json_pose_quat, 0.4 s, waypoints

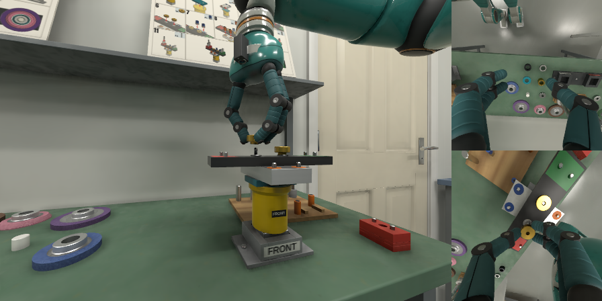R 401 -146 186, 0 1 -100, -86 -51 0, 16, tips 0 -17 145, 12 16 147, -12 16 146. L 320 210 233, 0 -1 -100, 4 100 -1, 64, tips 0 41 145, 12 -40 147, -12 -40 147. Base. Head -18 0. Camera 185 -28 160, 95 -31 0, -31 -95 0
{"right": {"position": [0.401, -0.146, 0.186], "rotation": [0.002, -0.869, 0.494, 0.001], "gripper": 0.016, "thumb": [0.000, -0.017, 0.145], "index": [0.012, 0.016, 0.147], "middle": [-0.012, 0.016, 0.146]}, "left": {"position": [0.320, 0.210, 0.233], "rotation": [0.002, 0.021, 1.000, -0.005], "gripper": 0.064, "thumb": [0.000, 0.041, 0.145], "index": [0.012, -0.040, 0.147], "middle": [-0.012, -0.040, 0.147]}, "base": [0.000, 0.000, 0.000], "head": [-0.315, 0.001]}

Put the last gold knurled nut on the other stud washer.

{"right": {"position": [0.404, -0.150, 0.179], "rotation": [0.003, -0.869, 0.494, 0.001], "gripper": 0.001, "thumb": [0.000, -0.008, 0.142], "index": [0.012, 0.007, 0.144], "middle": [-0.012, 0.009, 0.144]}, "left": {"index": [0.012, -0.039, 0.147], "middle": [-0.012, -0.039, 0.147]}, "head": [-0.313, 0.001]}
